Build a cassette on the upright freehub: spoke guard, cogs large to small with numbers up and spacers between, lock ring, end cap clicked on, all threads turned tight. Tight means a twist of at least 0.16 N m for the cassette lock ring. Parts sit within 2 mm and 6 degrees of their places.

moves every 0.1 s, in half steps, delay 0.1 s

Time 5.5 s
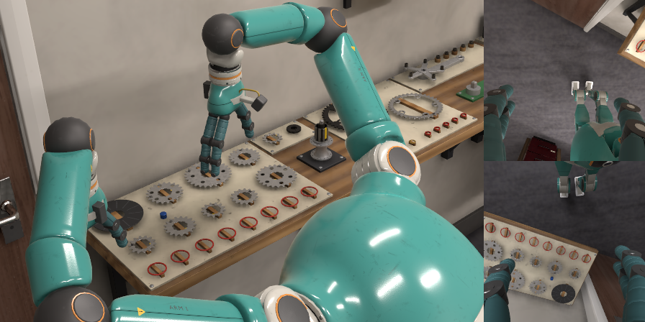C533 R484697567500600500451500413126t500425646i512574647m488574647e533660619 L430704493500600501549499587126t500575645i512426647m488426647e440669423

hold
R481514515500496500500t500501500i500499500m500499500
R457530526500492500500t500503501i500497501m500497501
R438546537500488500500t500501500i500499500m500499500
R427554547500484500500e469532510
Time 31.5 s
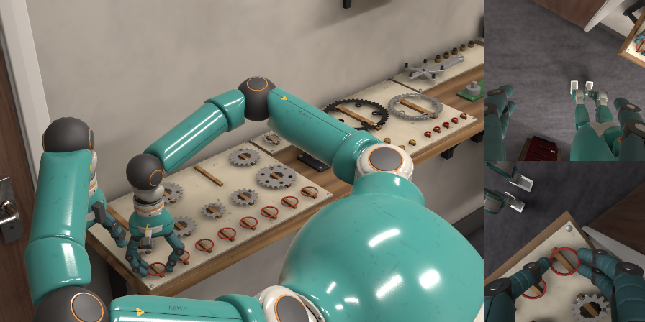C533 R442765564499600500400499496034t500473645i512524646m488524646e498695613 L430703493500600501549499587126t500575645i512426647m488426647e440669423

R500496500
hold
Rt500505499i500496499m500496499
hold
R504488505
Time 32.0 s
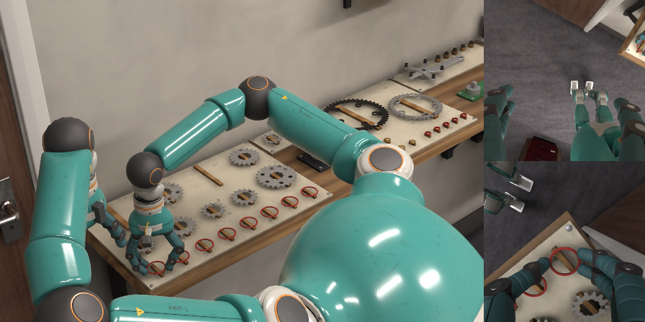C533 R442764564499600500400499496034t500473645i512524646m488524646e498694613 L430703493500600501549499587126t500575645i512426647m488426647e440669423

R510464513
R528458531
R553474557e560480549
R566490577e579488563
R572494584e590490562
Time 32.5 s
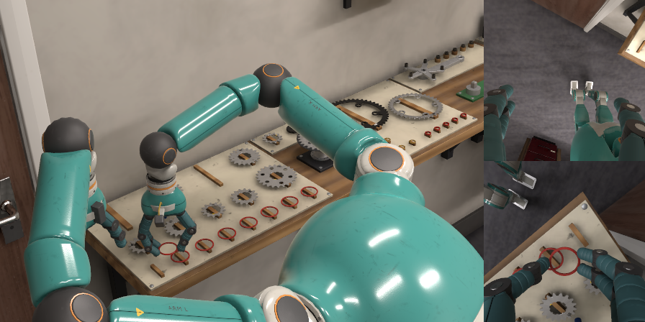C533 R451757574498600500400498496034t500473645i512524646m488524646e506690620 L429703493500600501549499587126t500575645i512426647m488426647e440669423

R573496583
R572496581497500499500t500507499i500495499
R572496581m500495499
R573496583
R572496581t500507498
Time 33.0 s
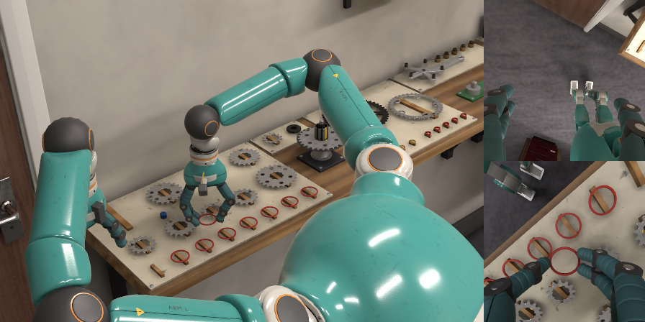C533 R471756596498600498400498496034t500473646i512524646m488524646e533690634 L430703493500600501549499587126t500575645i512426647m488426647e440669423

R571496582e604494516
R571496582500500500500
R572492581
R572488581
R571482582
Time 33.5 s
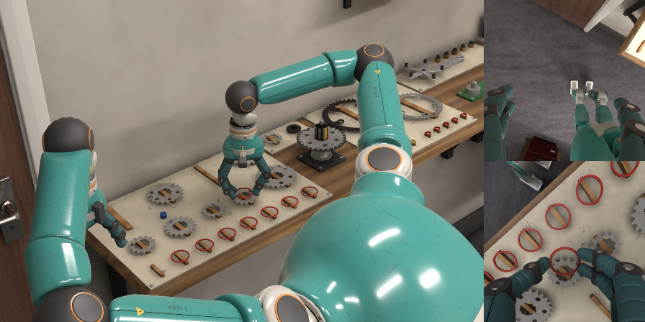C533 R491754618497600498400497496034t500473645i512524647m488524646e562690638 L430703493500600501549499587126t500575645i512426647m488426647e440669423

R570474580499500498500
R568464577
R566458576498500501500
R565454574
R565452574
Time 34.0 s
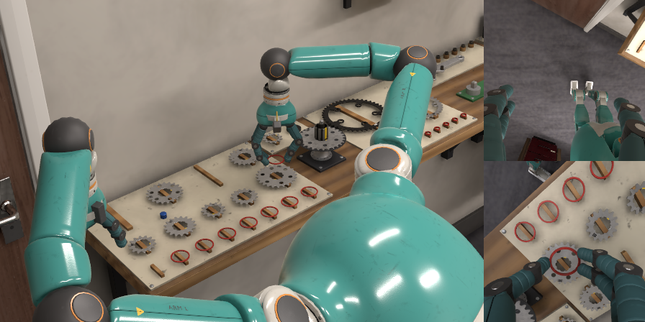C533 R510745639497600496400497496034t500473645i512524647m488524646e584690634 L430703493500600501549499587126t500575645i512426647m488426647e440669423

R566456573
R568466577t500507498i500494498e534510487
R569478578e526512490
R569490578500500500500e522504490
R568504577
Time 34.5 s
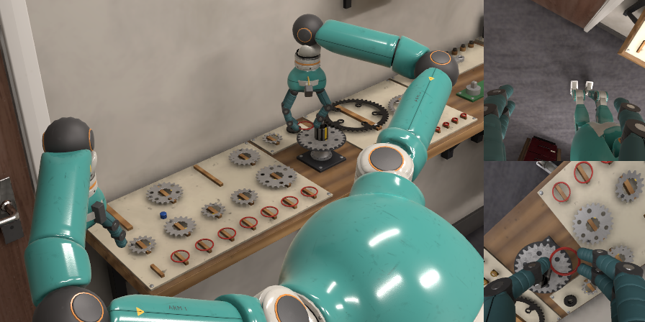C533 R528736660497600496400497496034t500473645i512524646m488524646e594691629 L430703493500600501549499587126t500575645i512426647m488426647e440669423

R552518560500500500500
R525534530
R507534510
hold
R500504500
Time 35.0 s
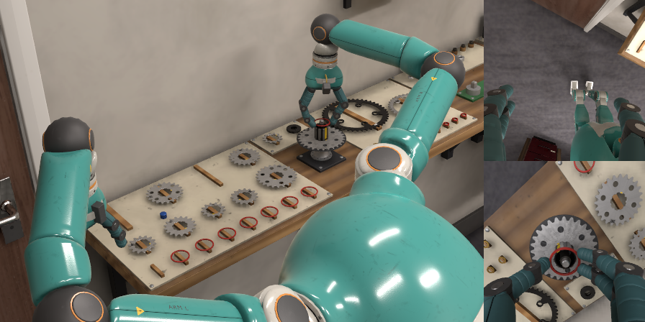C533 R538742671497600495400497496034t500473645i512524646m488524646e597691627 L429703493500600501549499587126t500575645i512426647m488426647e440669423

hold
hold
R500502500502502499500
R500504500504502498500
R500508500505500497500
R500512500
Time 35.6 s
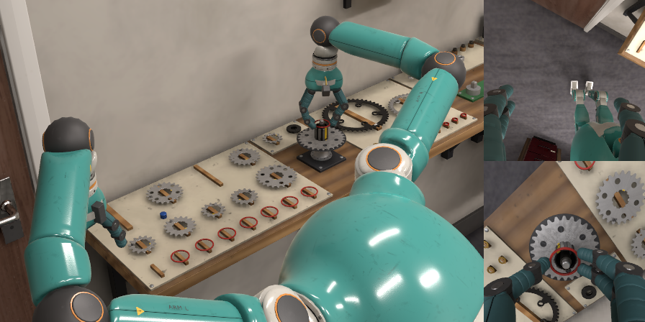C533 R538743671498600497400498497034t500473645i512524646m488524646e598691627 L430703493500600501549499587126t500575645i512426647m488426647e440669423

R499518498
R500522500
R500528500
R500528500t500505499i500495499m500496499
R500518500t500502500i500498500m500499500
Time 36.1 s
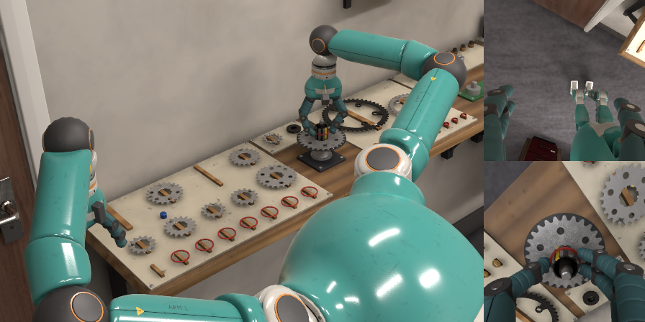C533 R538749671498600498400498496034t500474645i512524646m488524647e598691627 L430703493500600501549499587126t500575645i512426647m488426647e440669423

Rt500499500i500501500m500501500
Rt500498500i500502500m500502500
Rt500496500i500503500m500503500
Ri500503500m500503500
Rt500497500
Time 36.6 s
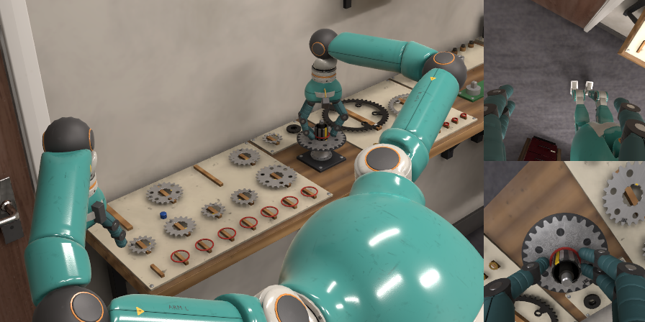C533 R538750671499600498400498496039t500471646i512527646m488527647e598691627 L430703493500600501549499587126t500575645i512426647m488426647e440669423

Rt500498500
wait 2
R500476500t500496500i500504500m500505500
R499448498t500487500i500513500m500513500
R493434494500502500500t500480500i500521500m500521500
R481436487500504500500t500476500i500526500m500526500
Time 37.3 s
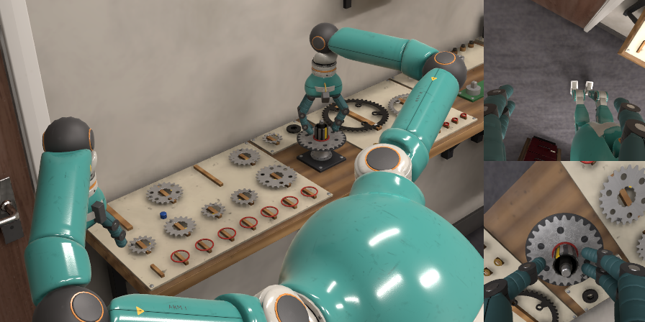C533 R538745670498600499400498496051t500465646i512532647m488532647e598691627 L430703493500600501549499587126t500575645i512426647m488426647e440669423

R461458472500508500500t500478500i500523500m500523500
R442484461500512500500m500515499
R435498455500514500500
R433500454501516502500
R433500454501514502500
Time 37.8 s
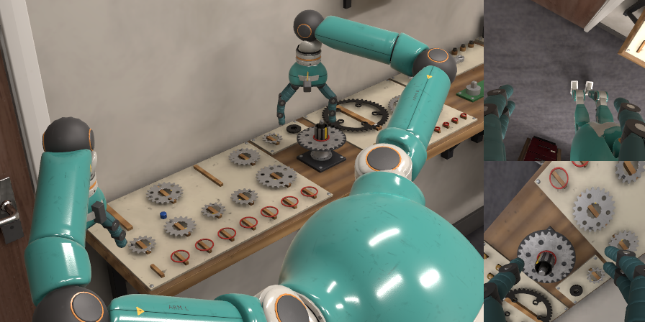C533 R526735663498600499400498505107t500437646i512561647m488561647e593690630 L430703493500600501549499587126t500575645i512426647m488426647e440669423

R435502455500514500500t500500499
R438514456500514500500
R445526461501512502500
R461544474501508502500
R481560487
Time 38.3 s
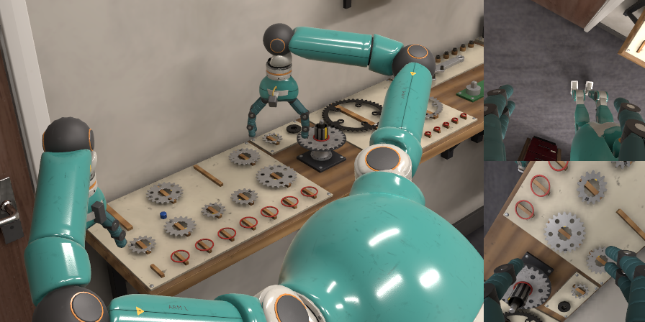C533 R509738651497600501402497518108t500437645i512561647m488562646e582689634 L429703493500600501549499587126t500575645i512426647m488426647e440669423

R493568494
R497568499
R500560500
R500548500
R500526500
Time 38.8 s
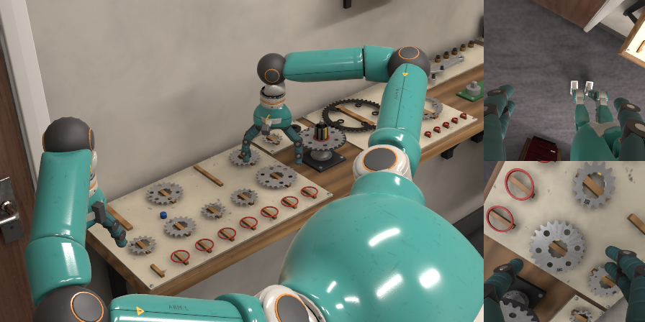C533 R506755649497600501402497519108t500437645i512561647m488562646e581691635 L430703493500600501549499587126t500575645i512426647m488426647e440669423

R501508502
hold
hold
R506518499
R512534497501500497500
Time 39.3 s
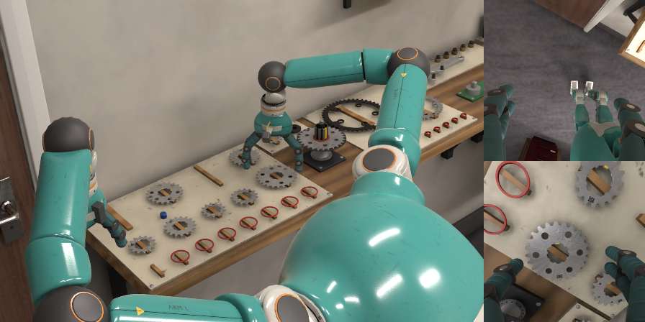C533 R506759649497600501402497519108t500437645i512561647m488562646e581691635 L430703493500600501549499587126t500575645i512426647m488426647e440669423

R507534497
R499526498
R498514501
hold
Rt500501501
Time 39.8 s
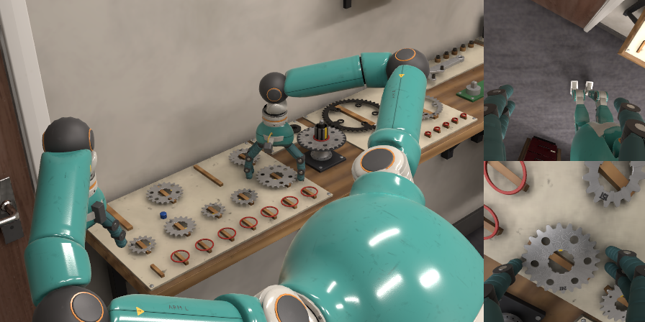C533 R507765648498600501402498519109t500436645i512561647m488562646e580692635 L430703493500600501549499587126t500575645i512426647m488426647e440669423

Rt500507501i500496500m500495500
Rt500506501
Rm500494500
Ri500496500m500494501
Rt500505501i500496500m500494501
Rt500502501i500496500m500495500
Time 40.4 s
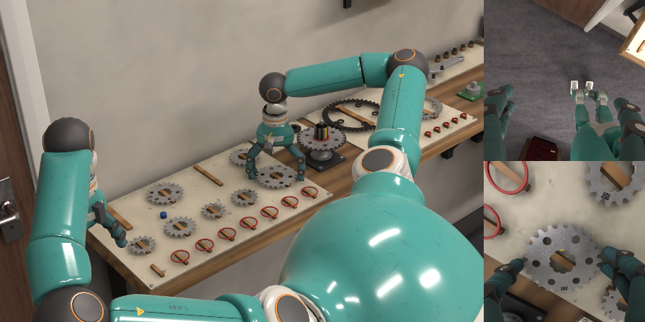C533 R508765648499600501402499520100t500438645i512556647m488554647e580692636 L430703493500600501549499587126t500575645i512426647m488426647e440669423

Rt500501501i500496500m500496500
Ri500496500m500496500
Rt500501500i500495500m500495500
Ri500495500
Ri500495500m500495500
Ri500495500m500501500
Ri500495500m500501500
Rt500508501i500499500m500498500
